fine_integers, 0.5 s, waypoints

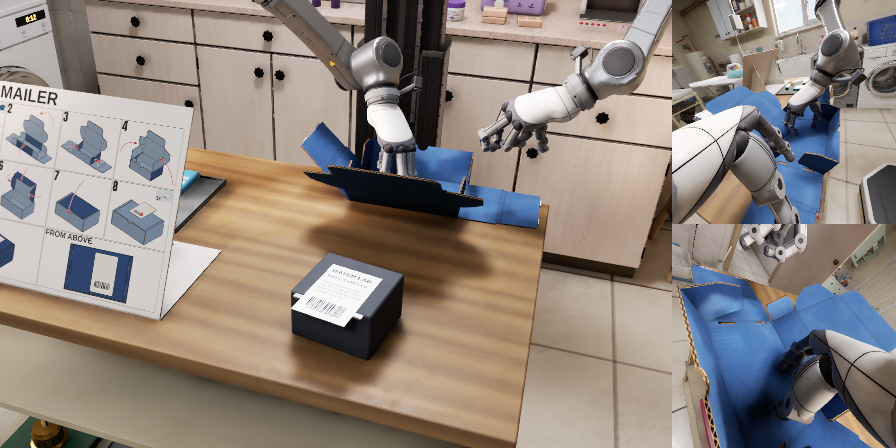R 519 118 819, 5 -5 -100, 83 56 1, 47, tips 14 20 134, 26 84 135, 7 83 135, -10 43 72. L 496 307 913, -24 -36 -90, -60 79 -15, 81, tips 6 32 123, 23 -53 134, 5 -79 121, -11 -43 71. Base. Camera 1655 338 1410, -82 -24 -51, -29 96 1
51923,11807,81874,14433,27117,-380,4746,1360,2017,13384,2560,8427,13496,713,8339,13541,-1045,4342,7179,49648,30665,91265,8402,-26342,3892,8141,617,3181,12270,2319,-5279,13361,542,-7883,12082,-1114,-4299,7118,0,0,0

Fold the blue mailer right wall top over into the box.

51695,11789,80799,14426,27213,-576,5090,1359,1858,13383,2654,8791,13560,713,8350,13544,-1085,4276,7236,51722,32883,89517,10682,-20906,7076,8941,605,3170,12273,2225,-4445,12765,543,-10497,12605,-1114,-4300,7113,5,13,-1
